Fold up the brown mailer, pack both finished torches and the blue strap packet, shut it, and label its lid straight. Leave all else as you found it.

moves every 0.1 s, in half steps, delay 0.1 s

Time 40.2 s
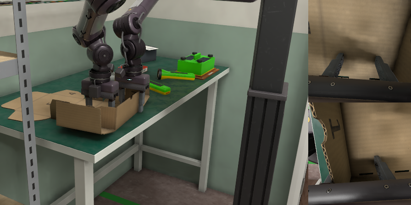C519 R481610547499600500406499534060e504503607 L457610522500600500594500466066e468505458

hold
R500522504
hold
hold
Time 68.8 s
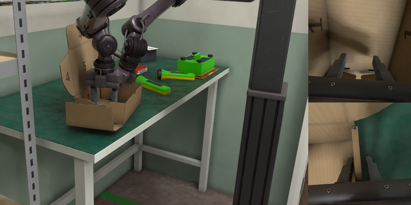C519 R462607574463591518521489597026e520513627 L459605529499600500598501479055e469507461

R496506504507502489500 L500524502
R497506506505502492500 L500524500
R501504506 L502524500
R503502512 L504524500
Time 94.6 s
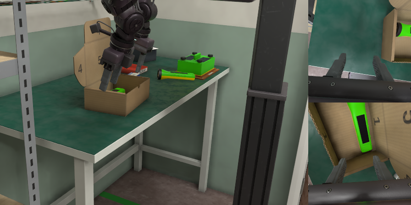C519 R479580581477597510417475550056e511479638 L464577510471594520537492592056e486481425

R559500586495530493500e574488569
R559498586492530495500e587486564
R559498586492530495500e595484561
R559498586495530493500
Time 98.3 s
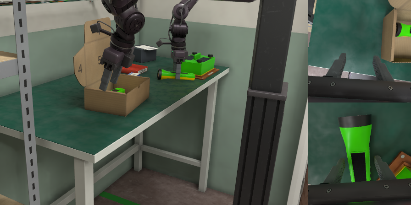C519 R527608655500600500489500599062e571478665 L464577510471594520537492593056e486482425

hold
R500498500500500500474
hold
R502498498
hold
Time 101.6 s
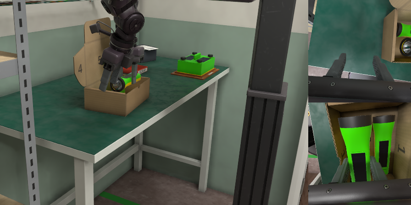C519 R475592563501600500406501534040e503487623 L464577510471594520537492593056e486482425

R503566506
R504544502500500502500
R502528502
R502512502
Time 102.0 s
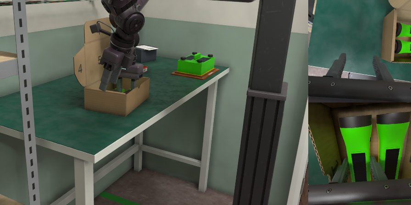C519 R475606563500600500406500534040e504496618 L464577510471594520537492592056e486482425

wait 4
R504498502
hold
R504498502
hold
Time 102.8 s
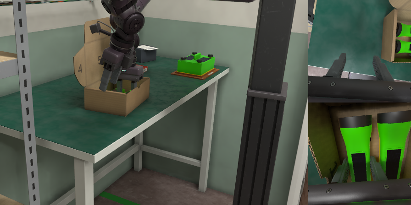C519 R475607564500600500406500534040e504496619 L464577510471594520537492593056e486482425

hold
hold
R502498500500500500510
hold
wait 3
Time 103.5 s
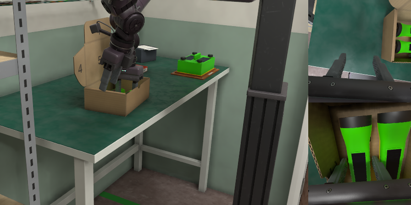C519 R475607564500600500406500534050e504496619 L464577510471594520537492593056e486482425

hold
R504486502
R504464502
R502438502e493464515
R502414502e492452521
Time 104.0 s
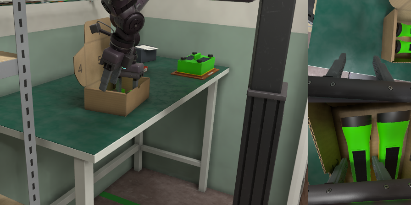C519 R475603564500600500406500534050e504495620 L464577510471594520537492593056e486482425

R507406511498510502500e503456536
R518412528495526506500e519458558
R526432543493538507500e536472570
R531458553493548509500
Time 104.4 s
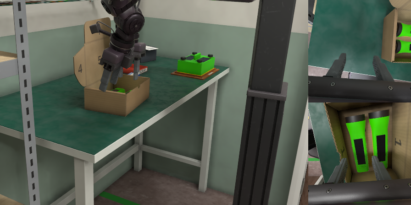C519 R477584566498600498410498543050e505484630 L464577510472594520537492593056e486482425

R535478557491554509500
R535490557491554509500
R535498557491554511500
R533500555491554511500
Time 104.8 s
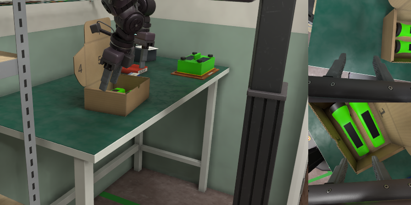C519 R484577579489599495433496574050e519483646 L464577510471594520537492592056e486482425

R535498557491552509500e578496551
R535496559491552511500e584492546
R533498559491552511500e589494540
R533498559491554511500e589492532
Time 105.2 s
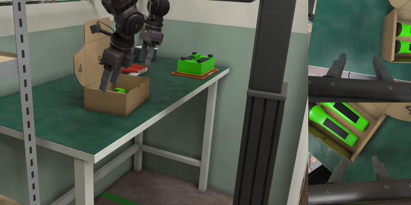C519 R491577591478597495470498595050e538483658 L464577510471594520537492593056e487482424

R530498563493554509500
R524498570493552507500
R505498579492548503500
R482498585492540495500
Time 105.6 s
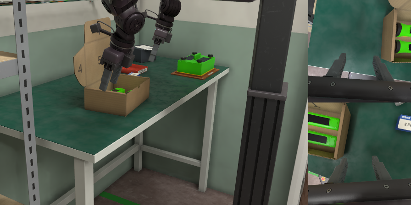C519 R497577606470595500511503599050e558481664 L464577510471594520537492593056e486481425

R460498585495528489500
R443500575497512484500
R437504571500502480500e436496492
R441510571500500480500e431496488
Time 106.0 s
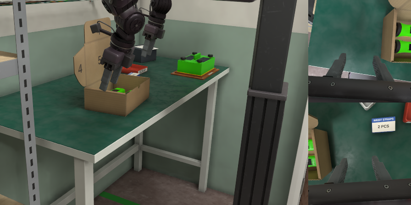C519 R489577624477597502533506594050e559478665 L464577510471594520537492593056e486482425

R453520574498502480500
R467536577498502480500
R480540568500500482500
R493536552499500488500
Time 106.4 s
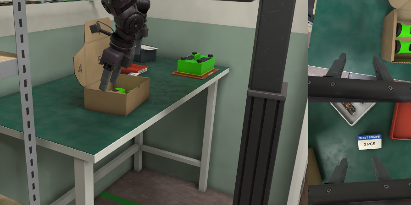C519 R478582641493600500534502594050e545479662 L464577510471594520537492593056e486481425

R499524532501500494500
R503510514
hold
hold
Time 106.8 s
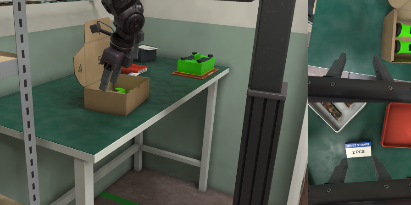C519 R477588649500600500534500594050e540481659 L464577510471594520537492593056e487481424

hold
hold
hold
R498500498
hold
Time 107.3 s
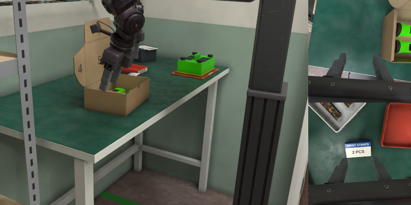C519 R476588649500600500534500594050e540481659 L464577510471594520537492593056e487481425

R502498498
hold
hold
R502508498500500498535
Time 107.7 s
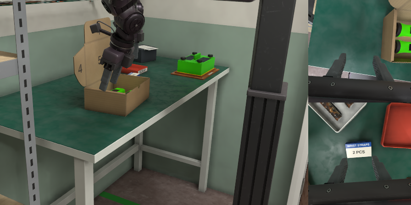C519 R476588649500600500534500594050e540481659 L464577510471594520537492593056e486481425

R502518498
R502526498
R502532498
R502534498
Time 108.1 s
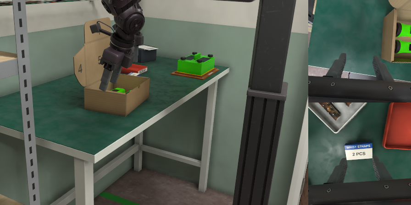C519 R476593649501600500534500594060e539483658 L464577510471594520537492593056e486481425

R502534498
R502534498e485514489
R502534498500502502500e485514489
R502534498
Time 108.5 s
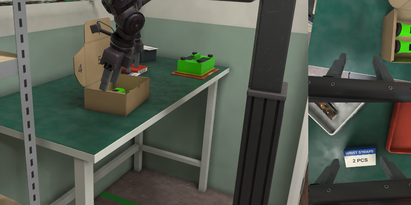C519 R476601648500600500534500594085e536487656 L464577510471594520537492593056e487482425

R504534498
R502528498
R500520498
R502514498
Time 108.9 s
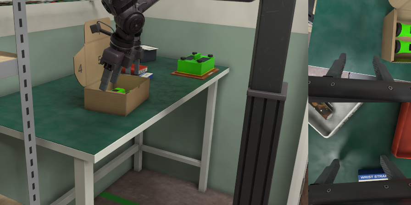C519 R476608648500600500535500594085e534491654 L464577510471594520537492593056e487481425

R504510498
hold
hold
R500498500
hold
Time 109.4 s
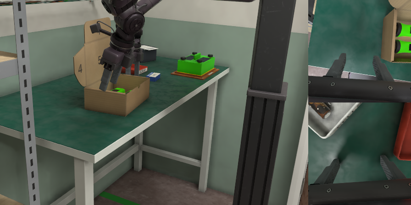C519 R477610648500600500535500594085e534492653 L464577510471594520537492593056e487481425

R502494498
R512480497
R525466494
R542456500500498500500
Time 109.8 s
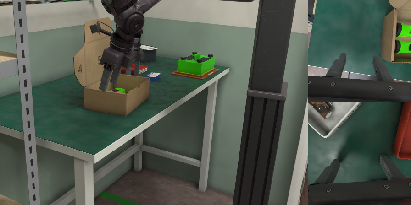C519 R477608648500600500535500594085e535491654 L464577510471594520537492593056e487481425

R562454508
R577466519500498500500
R582482528e566472526
R566498522498498500500
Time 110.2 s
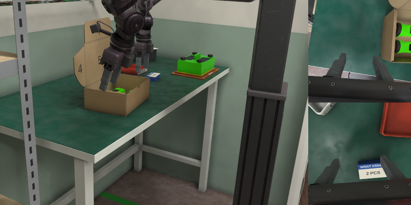C519 R490599649500600501534500594085e548485661 L464577510471594520537492592056e487481424

R543510512
R522524502500498498500
R506534499
R502538498
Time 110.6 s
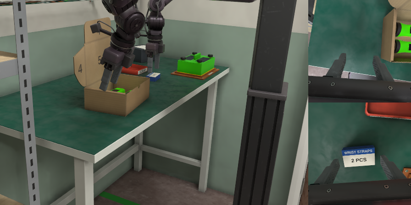C519 R500602653500600500532500595085e556483663 L465577510471594520537492593056e486482425

R502534500
R504524498
R502516498
hold
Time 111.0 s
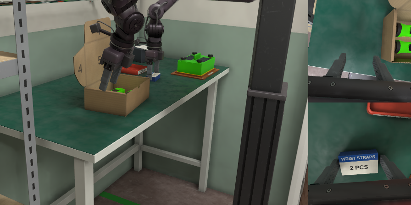C519 R500609653500600500532500595085e553487662 L464577510471594520537492593056e486482425

hold
hold
hold
R502498500500500500485
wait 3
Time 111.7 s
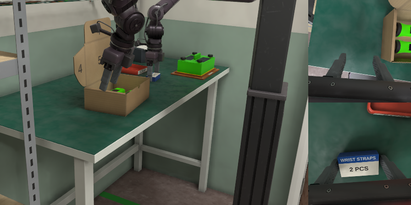C519 R500610653500600500532500595085e552488662 L464577510471594520537492593056e486482425

hold
hold
R502496498
R502476498
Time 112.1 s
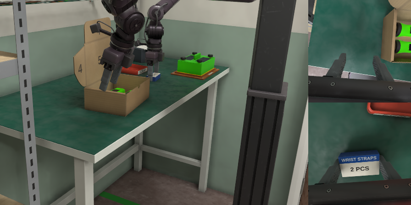C519 R500610653500600500532500595074e552488662 L464577510471594520537492593056e486482425

R500450498
R499426494
R499412486e521460512
R493412467e511462509
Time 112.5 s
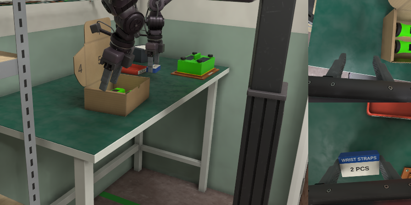C519 R500598652500600500532500595074e557483663 L464577510471594520537492593056e486482425

R485422446500502500500
R478444428
R476460413
R474468409500502500500
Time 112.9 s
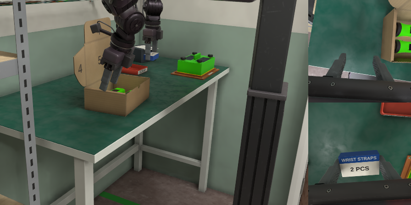C519 R496583639500600500533500594074e557478665 L464577510471594520537492593056e486482425

R476474411
R482480428e447500485
R489484449e461498488
R494490473
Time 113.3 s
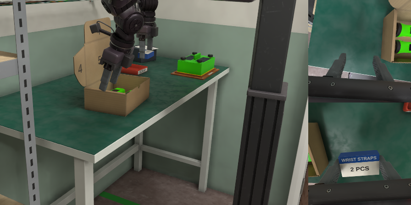C519 R490577620500600500534500594074e544478661 L464577510471594520537492592056e486481425

hold
hold
hold
hold
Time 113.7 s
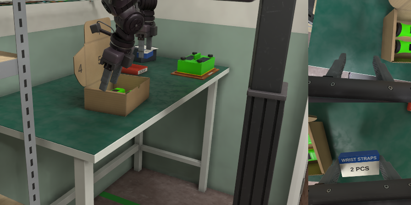C519 R490577619500600500534500594074e544479661 L464577510471594520537492593056e486481425

B496500500
B483500500
B467501500
B458502500
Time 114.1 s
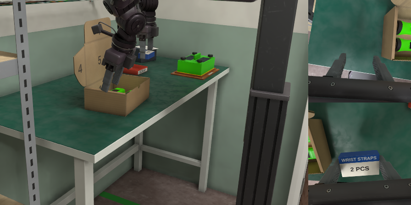C519 R495577617501600500534500594074e551479659 L469578508472594519537492593056e493481422

B458501500
B467501500
B484501500
hold
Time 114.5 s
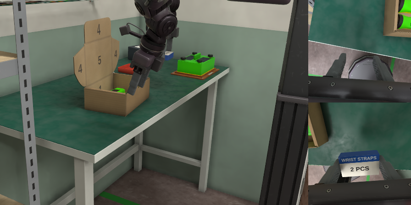C519 R512576610499600501534500594074e563479653 L486576501471593520537492592056e506481416

hold
hold
hold
hold
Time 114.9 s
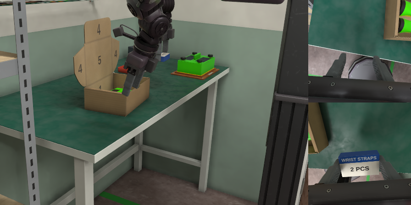C519 R507578612501600500534500594074e562479653 L481578503472594519537492593056e505482417

hold
R502500500500502500500
hold
hold
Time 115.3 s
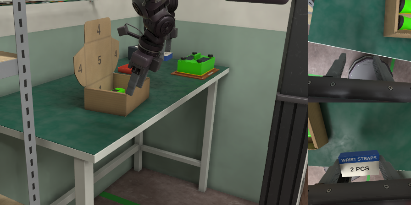C519 R509577611500600500535500594074e563479653 L484577502471594520537492593056e506481416

R486500481
R472500455
R456502434
R443502423
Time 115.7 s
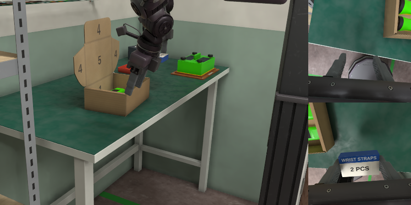C519 R504577605500600500535500594074e558480651 L484577502471594520537492593056e506481416

R439504416e413514442
R439504416e417512436
R439504418e424512431
R439504418 L504498500
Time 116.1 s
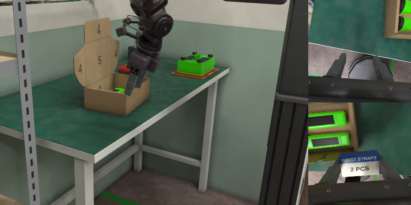C519 R490578587500600500535500594074e539484639 L483577502471594520537492593056e506482416

R437510422
R438522432
R443548463
R452572496
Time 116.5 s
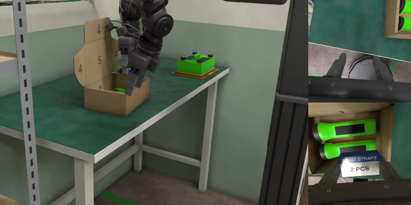C519 R476583570501600500535500594074e525487621 L483577501471594520537492593056e506482416

R471576509
R487564511e495524465
R497544506
R502528502
